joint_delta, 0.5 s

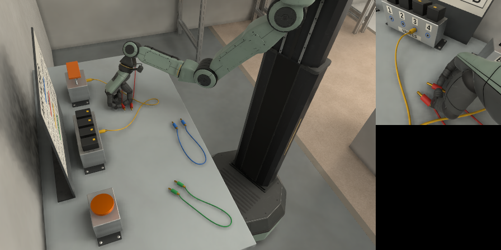R joints 64 30 70 34 -89 -36, 457 -456 -1, 0 35 -94, 95 -30 -11, 0, tips 22 41 127, 25 67 130, 8 52 83, -14 48 73. Torso joints 670. Base. Camera 995 446 1013, -50 -46 -74, -72 69 5

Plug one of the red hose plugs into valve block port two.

R503511538501457525500t501504499i501495498m500501493r500502494 B500500500
